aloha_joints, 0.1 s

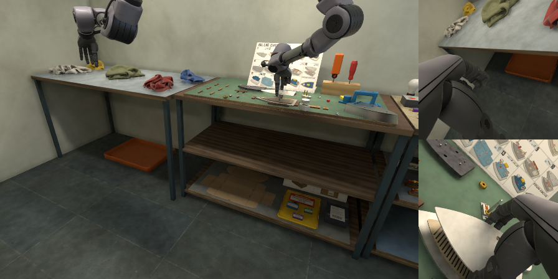R joints -42 10 107 -35 -52 77, 191 -397 848, -3 -5 -100, 62 -79 1, 79, tips 15 2 124, 25 95 126, 5 97 125, -12 41 59, -27 38 54. L joints 21 21 80 23 -65 -4, 592 425 985, 0 0 -100, -100 0 0, 96, tips 15 12 123, 26 -105 124, 5 -106 125, -16 -106 122, -40 -102 103. Torso joints 611. Base. Camera -704 487 1141, 80 -42 -43, -47 -88 1
[0.371, 0.370, 1.399, 0.393, -1.136, -0.068, 1.00, 0.015, 0.012, 0.123, 0.026, -0.105, 0.124, 0.005, -0.106, 0.125, -0.016, -0.106, 0.122, -0.040, -0.102, 0.103, -0.738, 0.168, 1.872, -0.603, -0.901, 1.349, 0.82, 0.015, 0.002, 0.124, 0.025, 0.095, 0.126, 0.005, 0.097, 0.125, -0.012, 0.041, 0.059, -0.027, 0.038, 0.054, 0.611, 0.000, 0.000, 0.000]

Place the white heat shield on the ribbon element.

[0.371, 0.370, 1.399, 0.393, -1.136, -0.068, 1.00, 0.015, 0.012, 0.123, 0.026, -0.105, 0.124, 0.005, -0.106, 0.125, -0.016, -0.106, 0.122, -0.040, -0.102, 0.103, -0.737, 0.169, 1.871, -0.602, -0.902, 1.350, 0.68, 0.015, 0.006, 0.125, 0.025, 0.096, 0.126, 0.005, 0.092, 0.126, -0.012, 0.042, 0.057, -0.027, 0.039, 0.052, 0.611, 0.000, 0.000, 0.000]
